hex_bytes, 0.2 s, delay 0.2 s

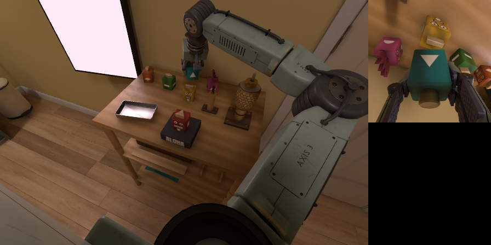R 33 360 611, -4 89 46, -100 1 -9, 49. Base. Camera 504, 0 75 66, 100 0 0

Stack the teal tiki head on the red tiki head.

94990070D6B0808556AB0800800800
